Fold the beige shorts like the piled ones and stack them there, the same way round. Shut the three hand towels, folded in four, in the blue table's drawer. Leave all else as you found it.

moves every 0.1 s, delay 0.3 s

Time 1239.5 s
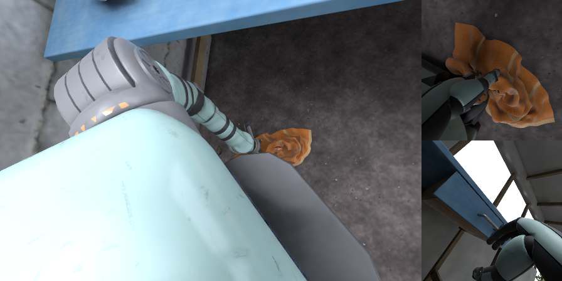C562 R600602226540552576546417533040t512513604i518566605m504566605e541584121 L466717281580557516551420532042t558427573i528378579m503366579e429605301 E557563

L501494498m491503503
L501494498m492503503
L501494498m493503503
Lm494503503
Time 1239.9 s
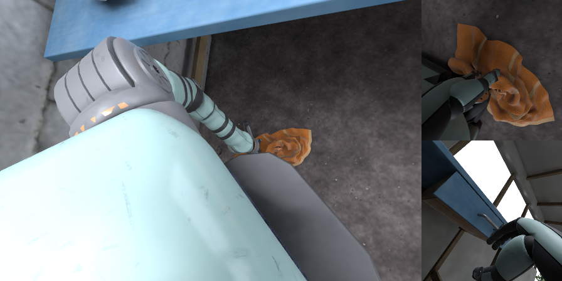C562 R600602226540552576546417533040t512513604i518566605m504566605e541584121 L466716281580558515551420533042t558427573i528378579m501367580e428604303 E557563

L502497499m495503503
Lm496503503
hold
Lm497503504
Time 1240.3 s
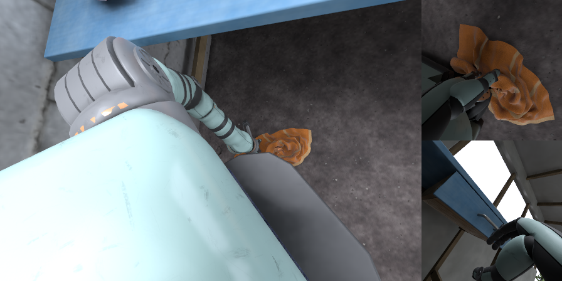C562 R600602226540552576546417533040t512513604i518566605m504566605e541584121 L466714281580558515551421533041t558427573i528378579m500368581e428603305 E557563

Lm498503504
L501498499
L500498500501500499500m499503504
L498498501502502501500m500502503
L496498502503504503500
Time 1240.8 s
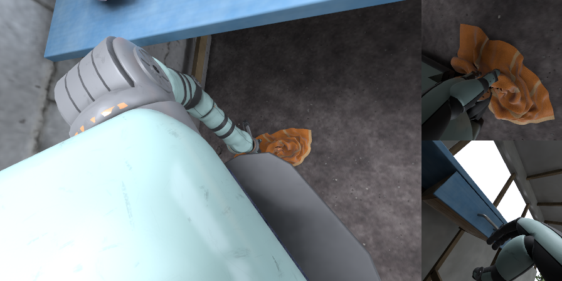C562 R600602226540552576546417533040t512513604i518566605m504566605e541584121 L466714280580558515551421534041t558427573i528378579m501368582e428603305 E557563

L494498502505506504500m503499499
L493499503506507504500m504498498
L493499503505507504500
L493498502505507505500m502499498
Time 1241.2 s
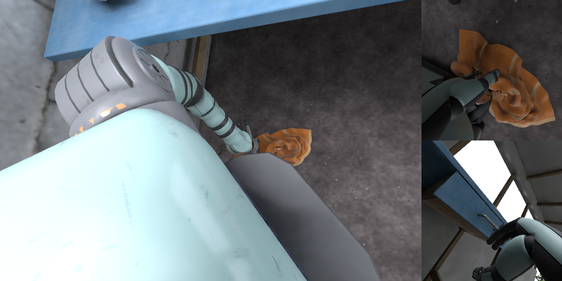C562 R600602226540552576546417533040t512513604i518566605m504566605e541584121 L464714281579560514556421526040t558427573i528378579m501370585e430603307 E557563

L493498502506507505500
L493498503506507504500
L493498502505507504500
L495499501504505504500
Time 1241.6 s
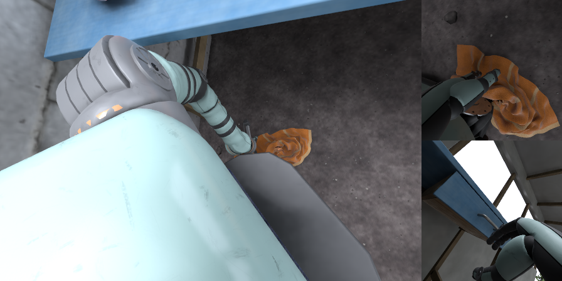C562 R600602226540552576546417533040t512513604i518566605m504566605e541584121 L461714282576564510563424513040t558427573i528378579m505370585e433603309 E557563

L497499501502503503500
L499499501501502501500
hold
hold
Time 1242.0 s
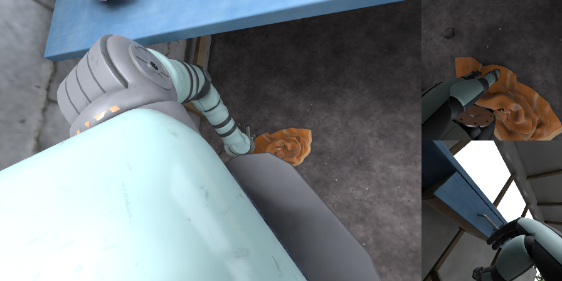C562 R600602226540552576546417533040t512513604i518566605m504566605e541584121 L458714283573568508568427503040t558427573i528378579m505371585e435603310 E557563

hold
Lt506510505i499501502m500498498
Lt507540519i495505506m500501500
Lt489571527i491509509m499511505
Lt457589515i491511509m499518506
Lt452570502m499513503
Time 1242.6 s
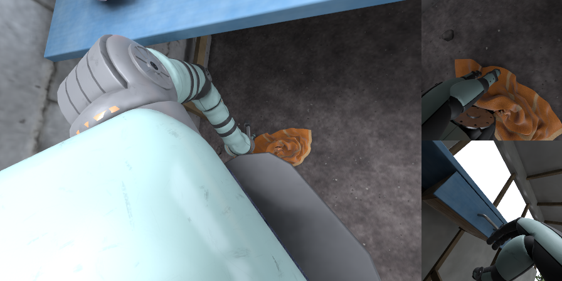C562 R600602226540552576546417533040t512513604i518566605m504566605e541584121 L458714283573568508568427502041t559428574i528378579m505370585e435603310 E557563

Lt462544491
Lt481520489m500503500
Lt491509493
Lt499504496
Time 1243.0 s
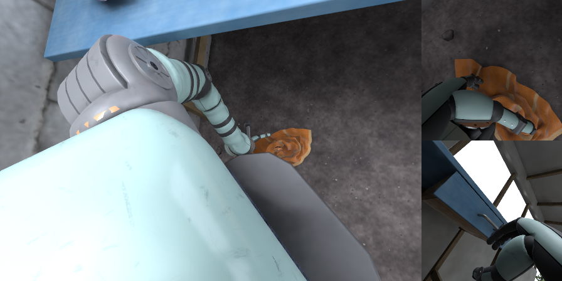C562 R600602226540552576546417533040t512513604i518566605m504566605e541584121 L458714283573568508568427502081t526518598i519389589m504387591e435603310 E557563

Lt498501498
Lt499500499
hold
hold
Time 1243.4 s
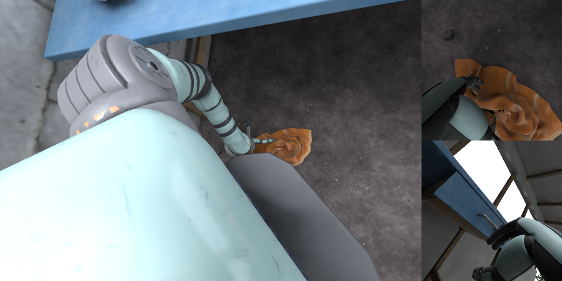C562 R600602226540552576546417533040t512513604i518566605m504566605e541584121 L458714283573568508568427502081t514531590i518390589m504389591e435603310 E557563

hold
hold
L500498499
L505498499500501498500
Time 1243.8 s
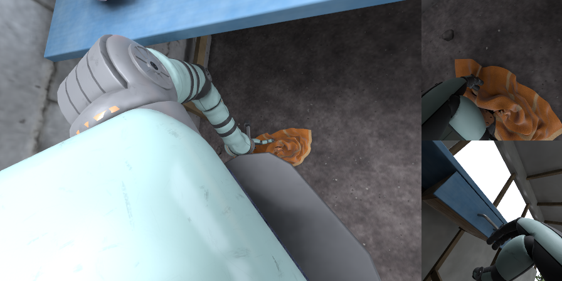C562 R600602226540552576546417533040t512513604i518566605m504566605e541584121 L458714283573568508568427502081t513531589i518390589m504389591e435603310 E557563

L515497498499505495500
L526495496499509491500e496501496
L536493496500513487500e490502492
L543489497502517483500e489502491
L548485499504521481500e489502490
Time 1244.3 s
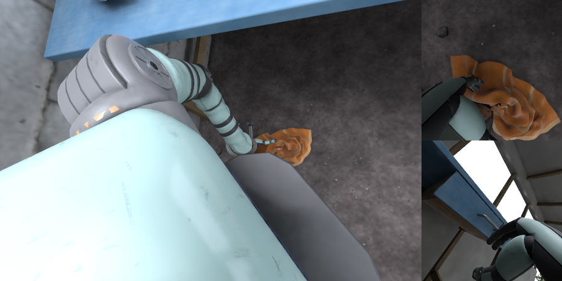C562 R600602226540552576546417533040t512513604i518566605m504566605e541584121 L465713282578562502562422499081t513531589i518390589m504389591e435603309 E557563

L548483502507524480500e488503487
L544482504510524481500e488504483
L541482503510521483500e490506477
L540484503507514487500e494509471
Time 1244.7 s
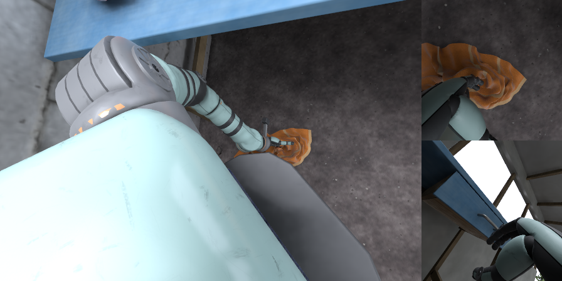C562 R600602226540552576546417533040t512513604i518566605m504566605e541584121 L486707280589540478536409479081t513531589i518390589m504389591e430604305 E557563

L536490505503504492500e499511466
L526496511500497498500e502511463
L509505518500493505500e503508463
L490514521500489512500e504506463
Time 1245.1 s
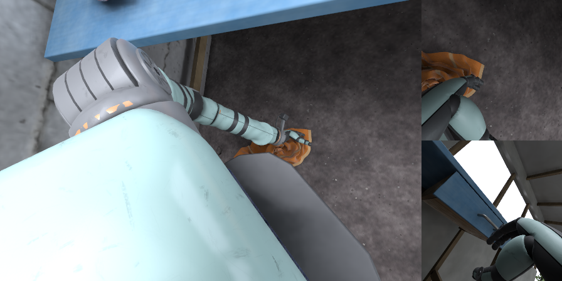C562 R600602226540552576546417533040t512513604i518566605m504566605e541584121 L504701281589526463512407464081t513531589i518390589m504389591e428607293 E557563

L470522521500486518500e504504463
L454526518500485522500e504502465
L444525513499485523500
L439522506499485523500
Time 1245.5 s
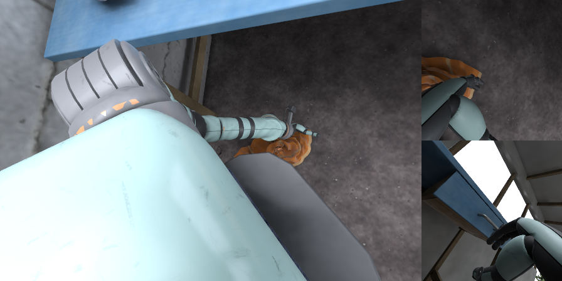C562 R600602226540552576546417533040t512513604i518566605m504566605e540584121 L501707290588540475532411468081t513531589i518390589m504389591e428610278 E557563

L440518500499486522500
L446513496498488520500
L458508494499490516500
L473504495500494510500
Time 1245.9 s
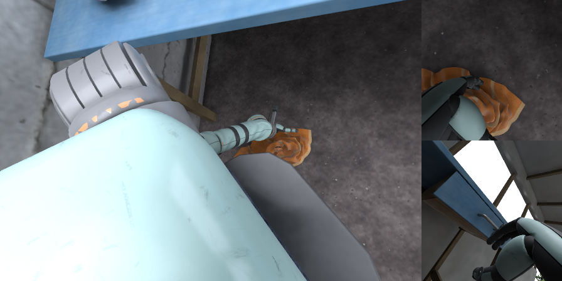C562 R600602226540552576546417533040t512513604i518566605m504566605e541584121 L475718295573568492565427480081t513531589i518390589m504389591e429610266 E557563

L488501498500497505500
L497500499
hold
hold
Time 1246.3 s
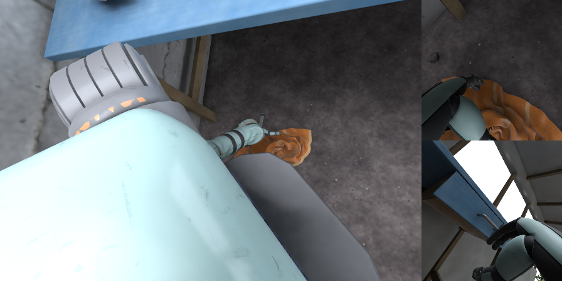C562 R600602226540552576546417533040t512513604i518566605m504566605e541584121 L462721293562579498578438487081t513531589i518390589m504389591e429609261 E557563

hold
L500499498500498498500
L500499496499496495500
L500499494499495493500
L501500493499493492500
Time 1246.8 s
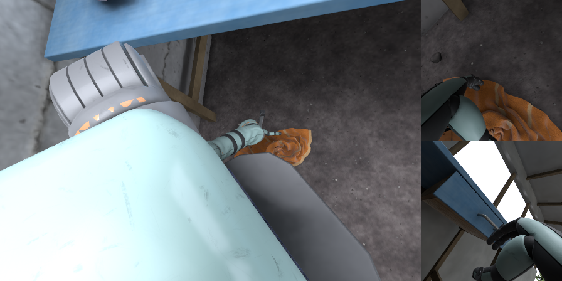C562 R600602226540552576546417533040t512513604i518566605m504566605e541584121 L462721293562579498578438488081t513531589i518390589m504389591e430609261 E557563

L501501492499492491500
L501500492500493491500
L500500494500494493500
L501499496499496495500
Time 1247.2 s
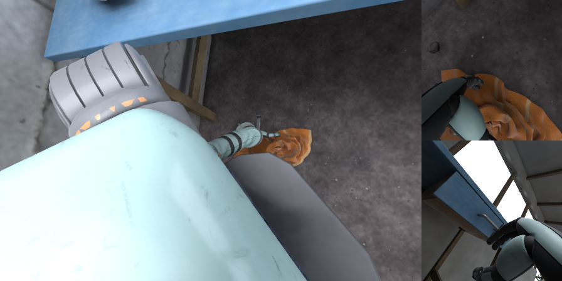C562 R600602226540552576546417533040t512513604i518566605m504566605e541584121 L463721291570572503572430496081t513531589i518390589m504389591e427609261 E557563

hold
L500499500500500499500
hold
hold
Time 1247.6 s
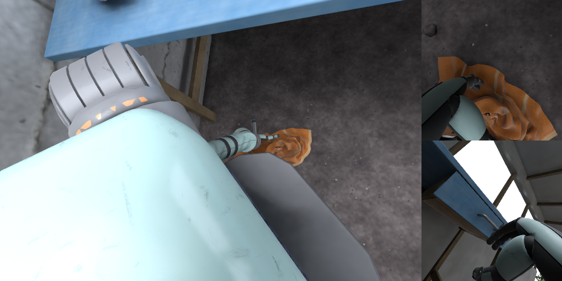C562 R600602226540552576546417533040t512513604i518566605m504566605e541584121 L464722288576565508565424502081t513531589i518390589m504389591e426608262 E557563

hold
Lt510492506i501498499m500499500
Lt537467510i505494496m500493499
Lt551434501i508490492m501485496
Lt540411482i509490490m501482492
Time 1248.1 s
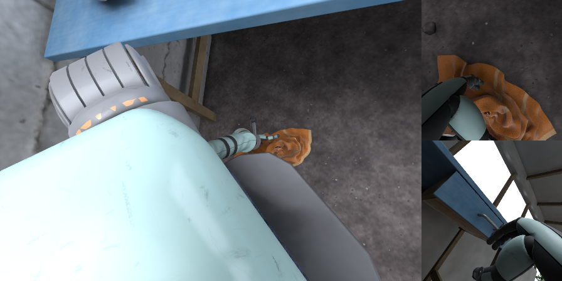C562 R600602226540552576546417533040t512513604i518566605m504566605e541584121 L464722288576565508565424502081t514530590i518389589m504389591e426608263 E557563

Lt517425476m501489495
Lt497452480m500494495
hold
Lt492491498
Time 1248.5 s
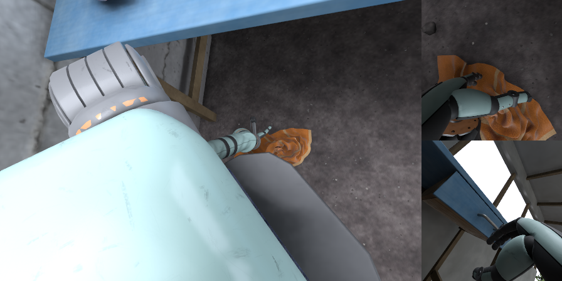C562 R600602226540552576546417533040t512513604i518566605m504566605e541584121 L464722288576565508565424502063t569450583i527378580m505370584e426608263 E557563

Lt495495498m500499499
L500503501500498500500
L500508502500496500500t499498498
L500512503500494499500
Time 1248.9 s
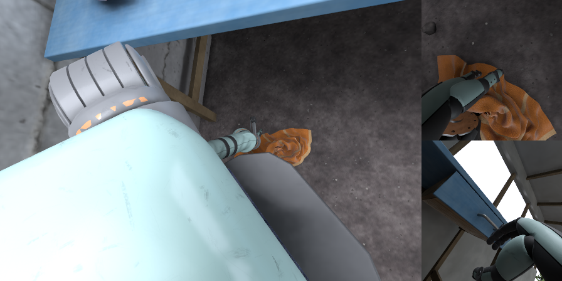C562 R600602226540552576546417533040t512513604i518566605m504566605e541584121 L464722288576565508565424502043t559429575i528377578m504368582e426608263 E557563

L502514502499492499500
L504513499498492499500
L500511502500492499500
L497507505500493500500
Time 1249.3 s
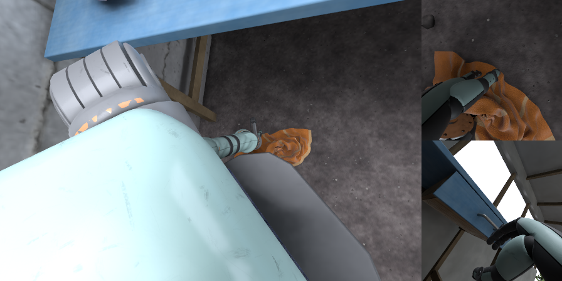C562 R600602226540552576546417533040t512513604i518566605m504566605e541584121 L464727289576564515563423508041t558427573i528377578m504368582e432611269 E557563

L497502506500494500500
L502500502499497499500
L505499499498499498500
L508498497497500497500
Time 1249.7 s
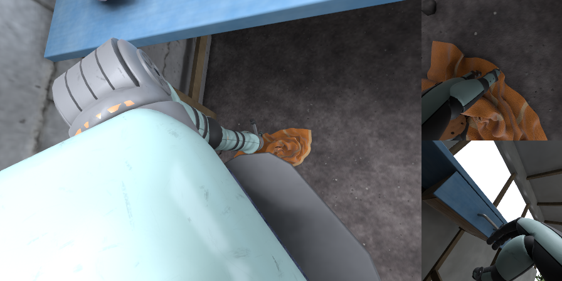C562 R600602226540552576546417533040t512513604i518566605m504566605e541584121 L464730291574563523561422515041t558427573i528377578m504368582e439612278 E557563

L509498497497500497500
L510498497498500497500
L511497497498501497500
L509497498497501498500
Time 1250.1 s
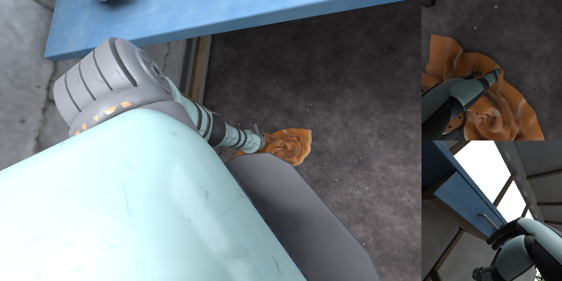C562 R600602226540552576546417533040t512513604i518566605m504566605e541584121 L467730290576561522558421519041t558427573i528377578m504368582e442612280 E557563

L508497499498500498500
L507497499498500497500
L506497499498500497500
L506497499498500498500
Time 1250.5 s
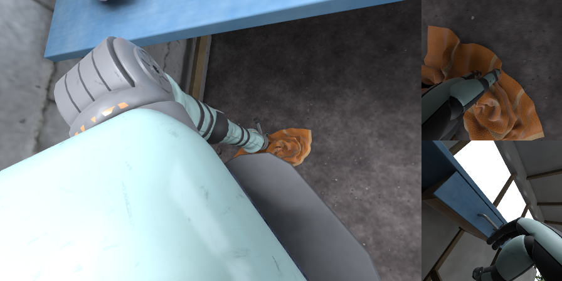C562 R600602226540552576546417533040t512513604i518566605m504566605e541584121 L472730289578559520555419521041t558427573i528377578m504368582e443612282 E557563

L506497499498500498500
L505496499498500498500
L505496500499500498500
L504495500
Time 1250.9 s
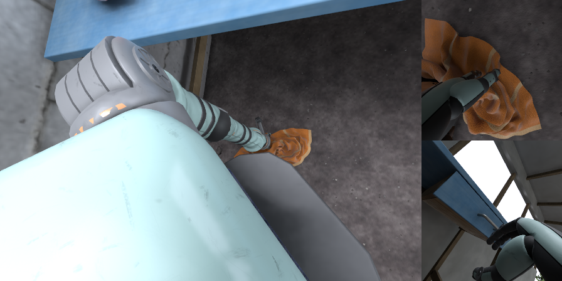C562 R600602226540552576546417533040t512513604i518566605m504566605e541584121 L474729289580557518552418523041t558427573i528377578m505368582e445612284 E557563

L504494500499500499500
L504494500499500498500
L503494501
L503493501499500499500
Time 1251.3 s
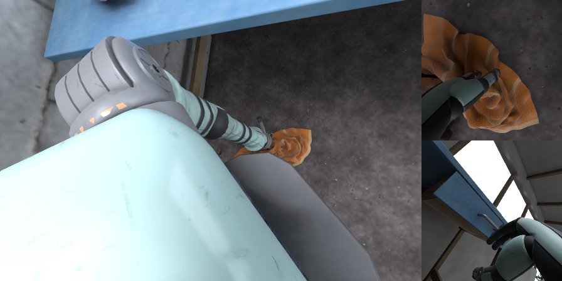C562 R600602226540552576546417533040t512513604i518566605m504566605e541584121 L476728289581555517551418525041t558427573i528377578m505368581e442612285 E557563

L504493501499500498500m499501502
L503493499
L503493499m498502502
L503493500
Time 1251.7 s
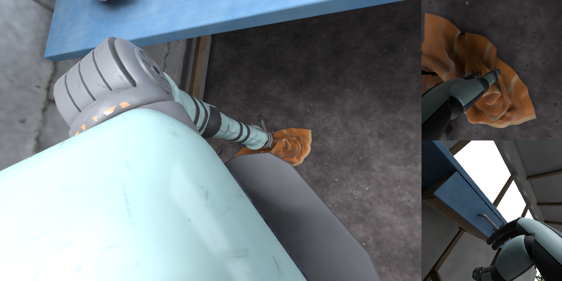C562 R600602226540552576546417533040t512513604i518566605m504566605e541584121 L478726289582554517550417525042t558427573i528377578m506367581e438611286 E557563

L503493501m497501501
L502493501500499498500e492499492
L501493500e492499491
L501494501m499497496
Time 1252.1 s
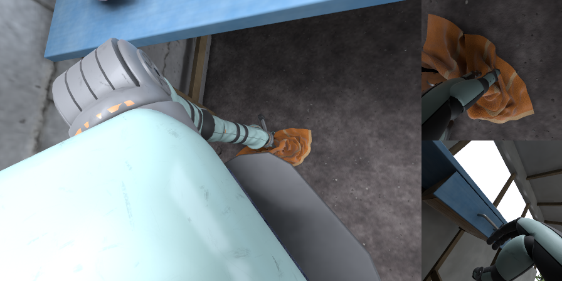C562 R600602226540552576546417533040t512513604i518566605m504566605e541584121 L479724289583554516549417525040t558427573i528377578m505371585e433611282 E557563

L500495501m501497496
L500497500500500500500
hold
hold
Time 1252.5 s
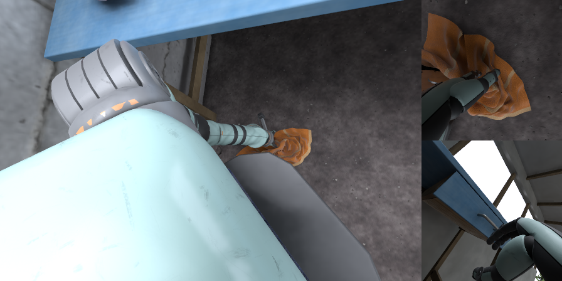C562 R600602226540552576546417533040t512513604i518566605m504566605e541584121 L479722290583553517548416526040t558427573i528377578m503370585e430610279 E557563

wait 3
Lt506510505i499501502m500500499
Lt507540519i495505506m500504503
Lt489572527i491510510m499512506
Lt458589515i491510509m499517505
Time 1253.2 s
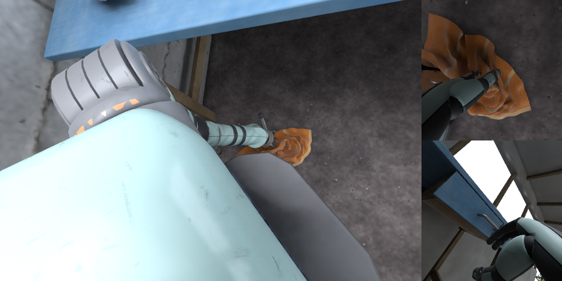C562 R600602226540552576546417533040t512513604i518566605m504566605e541584121 L480721290583553517548416526042t559428573i528377578m505370584e430610279 E557563

Lt449572501i494508506m499513502
Lt461544489m499505498
Lt482518491m500503499
Lt494507494
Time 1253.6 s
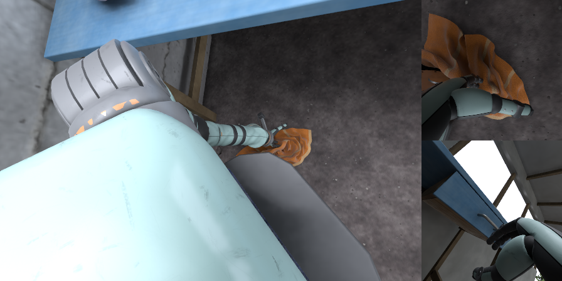C562 R600602226540552576546417533040t512513604i518566605m504566605e541584121 L480722290583553517548416526081t532512600i519388589m504386592e430610279 E557563

Lt501503497
Lt498501498
Lt499500499
hold
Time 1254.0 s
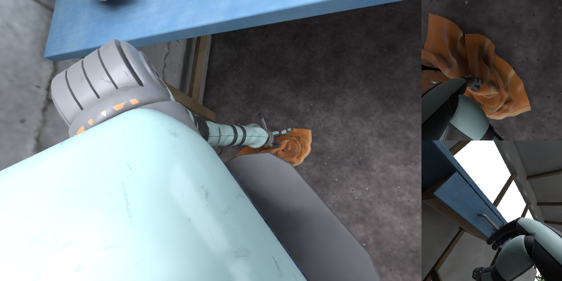C562 R600602226540552576546417533040t512513604i518566605m504566605e541584121 L480721290583553517548416526081t514531590i518390590m504389591e430610279 E557563

hold
hold
L501500499499504503500t500499501i500501500
L501501498498508505500t500495504i499505503m500503501
